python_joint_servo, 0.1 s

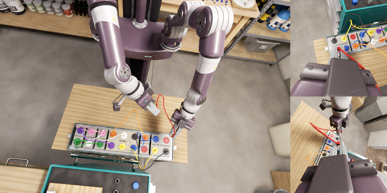R joints -21 18 25 81 -124 -40 30, 509 110 330, 21 65 -73, 67 45 59, 10. L joints 13 34 15 105 -70 -22 37, 566 229 180, 59 -22 -78, -40 -92 -4, 11. Torso joints 809. Base. Camera 706 28 873, -42 6 -90, -8 99 11
right.servo_j([-0.365, 0.317, 0.433, 1.412, -2.171, -0.699, 0.516])
right.gripper.move(0.010)
left.servo_j([0.233, 0.590, 0.264, 1.829, -1.216, -0.383, 0.643])
left.gripper.move(0.011)
torso.move(0.809)
base.move(0.000, 0.000, 0.000)

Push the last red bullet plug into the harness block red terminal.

right.servo_j([-0.357, 0.399, 0.405, 1.413, -2.222, -0.641, 0.754])
right.gripper.move(0.000)
left.servo_j([0.217, 0.743, 0.296, 1.708, -1.141, -0.342, 0.635])
left.gripper.move(0.000)
